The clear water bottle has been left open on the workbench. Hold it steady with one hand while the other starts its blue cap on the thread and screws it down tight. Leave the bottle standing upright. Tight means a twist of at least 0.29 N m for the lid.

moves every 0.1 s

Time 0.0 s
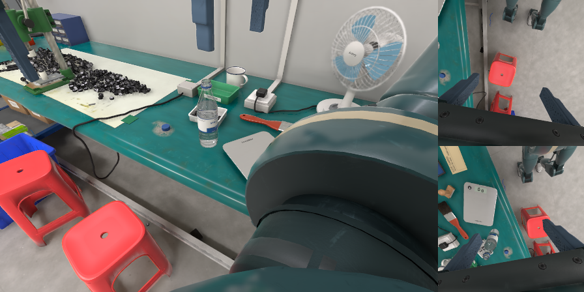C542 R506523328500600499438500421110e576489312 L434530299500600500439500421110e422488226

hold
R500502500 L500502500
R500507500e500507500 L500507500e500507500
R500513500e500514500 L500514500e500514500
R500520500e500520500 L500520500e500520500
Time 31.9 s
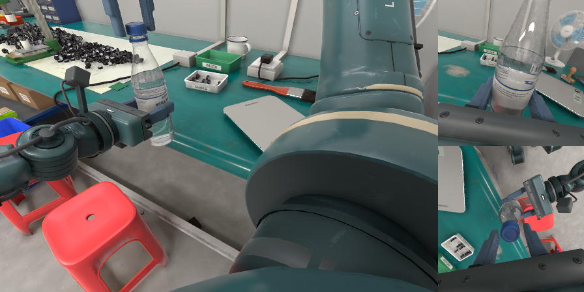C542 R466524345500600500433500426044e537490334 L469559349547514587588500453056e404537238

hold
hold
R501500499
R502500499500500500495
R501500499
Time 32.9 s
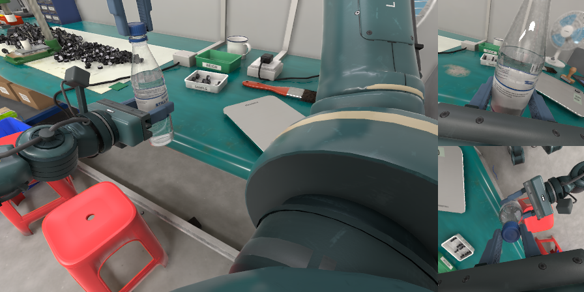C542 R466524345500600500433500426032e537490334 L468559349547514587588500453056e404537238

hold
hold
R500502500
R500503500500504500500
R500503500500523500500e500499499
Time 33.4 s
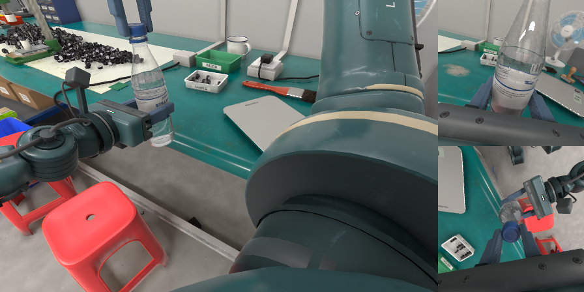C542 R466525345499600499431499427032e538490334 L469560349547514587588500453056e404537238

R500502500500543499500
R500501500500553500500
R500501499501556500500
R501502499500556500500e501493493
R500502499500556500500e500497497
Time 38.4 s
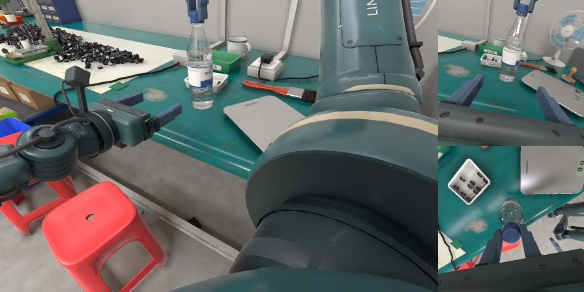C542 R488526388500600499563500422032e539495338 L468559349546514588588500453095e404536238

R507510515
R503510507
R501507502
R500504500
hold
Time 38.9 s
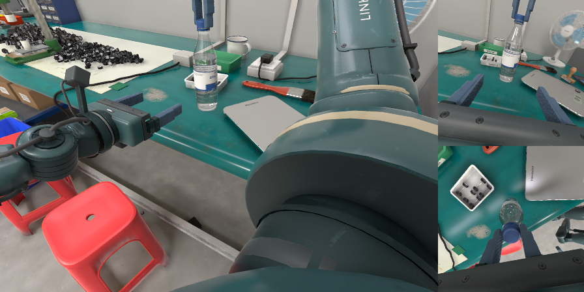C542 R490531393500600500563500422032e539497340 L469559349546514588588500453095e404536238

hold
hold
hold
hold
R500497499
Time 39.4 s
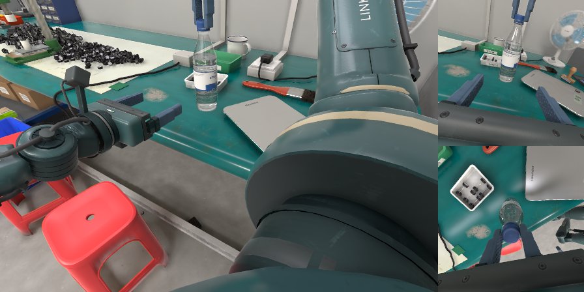C542 R490531393500600500563500422032e539497340 L469559349546514588588500453095e404536238

hold
hold
hold
R500500500
R500502500
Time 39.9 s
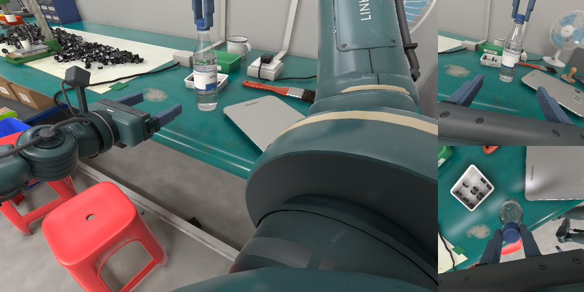C542 R490531392500600500563500422032e539497340 L469559349546514588588500453095e404536238

hold
R500502499
R500501499
hold
hold
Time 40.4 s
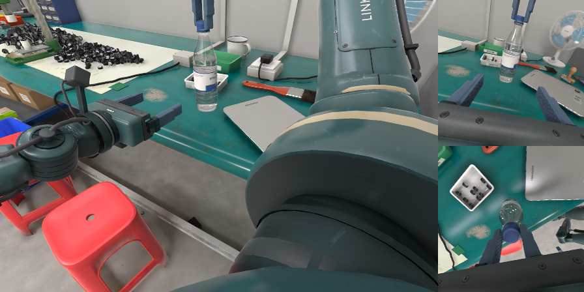C542 R490532392500600500563500422032e540497340 L468559349546514588588500453095e404536238

hold
R500500500500500499525
R500497500
R500489500500500500500
R499480499
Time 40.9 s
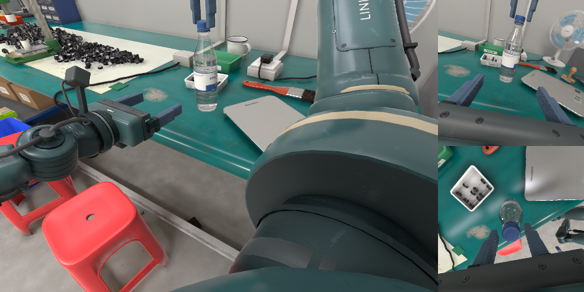C542 R490530392500600500563500422051e538497340 L469559349546514588588500453095e404536238

R499469499
R500464499
R500469499
R500478499
R500489500
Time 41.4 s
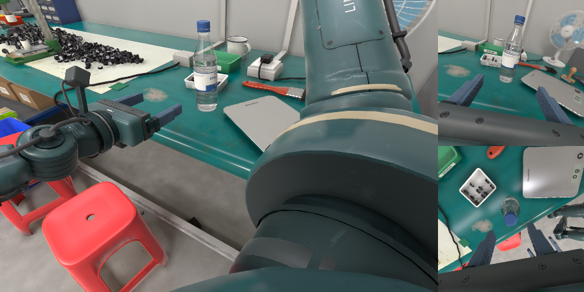C542 R490515392500600500563500422057e529493337 L469559349546514588588500453095e404536238

hold
hold
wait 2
R500501501
hold
R500501501
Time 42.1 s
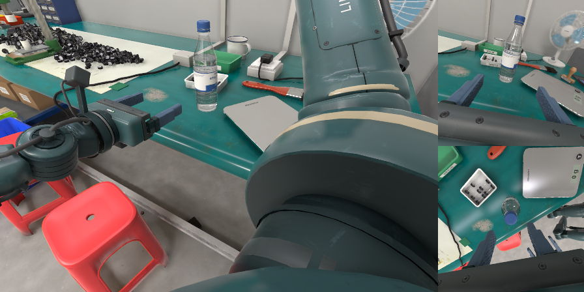C542 R490514392500600500563500422057e527493337 L469559349546514588588500453095e404536238

hold
hold
hold
hold
hold
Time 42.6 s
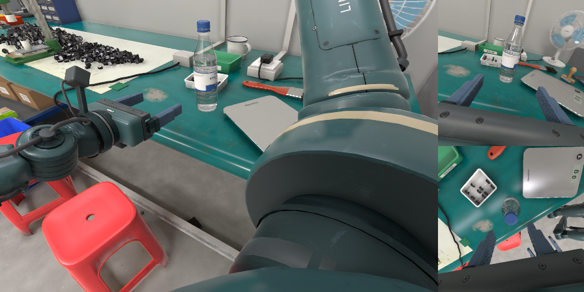C542 R490514392500600500563500422057e527493337 L468559349546514588588500453095e404536238

hold
hold
hold
hold
hold
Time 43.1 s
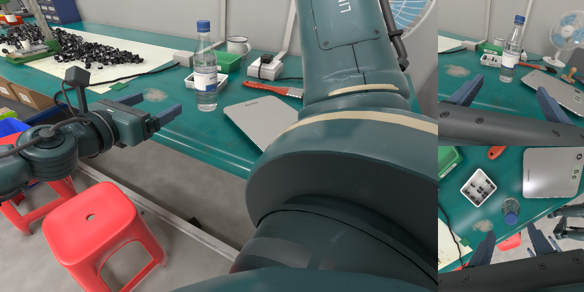C542 R490514392500600500563500422057e527493337 L469559349546514588588500453095e404536238

done
